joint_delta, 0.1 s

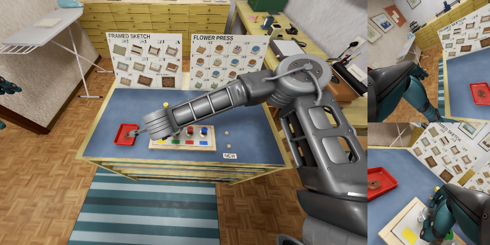R joints 106 27 -109 111 -118 81 -75, 520 -50 938, 0 0 -100, 96 -26 -1, 20, tips 17 21 107, 17 69 108, 6 44 67, -10 41 60. L joints 99 53 -61 98 75 -98 40, 560 272 1213, 0 0 -100, -100 0 0, 96, tips 15 12 123, 21 -106 124, 4 -106 125, -13 -107 122. Torso joints 520. Base. Head -24 58. Camera 223 -28 1430, 49 -22 -85, -41 -91 0

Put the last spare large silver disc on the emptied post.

R499500497503492498501497t500501500i500497499m500500501r500500500 B500500500
